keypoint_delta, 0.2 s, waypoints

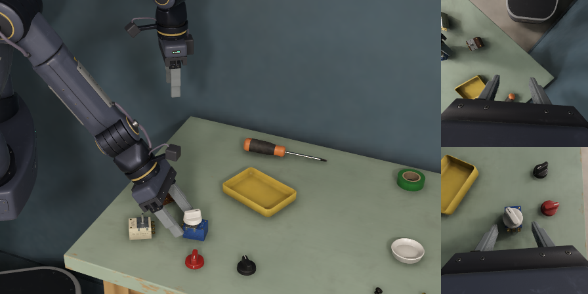R -68 935 1168, 56 82 -12, -21 0 -98, 68. L -97 769 1441, 0 100 0, -21 0 98, 58. Camera 1822, 1 54 84, 100 -1 0

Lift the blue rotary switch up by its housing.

R505517499501498501502499501 L500500500500500500500500500
